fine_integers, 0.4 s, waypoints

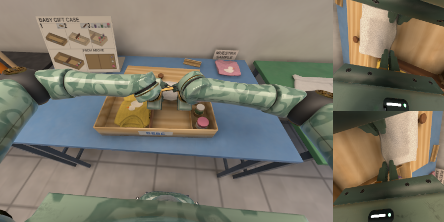R 532 -28 85, 54 13 -83, 84 0 54, 6. L 528 55 88, 55 -13 -83, -83 0 -55, 4. Base. Head 4 54. Camera 172 5 486, 59 4 -81, 7 -100 0
53202,-2830,8471,18996,19830,7008,635,52800,5541,8813,-18920,19680,-7050,396,0,0,0,691,9413

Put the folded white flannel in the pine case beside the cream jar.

49002,-2916,6127,19748,20505,5971,505,48602,5510,6450,-19708,20318,-6139,0,1,1,0,671,9409
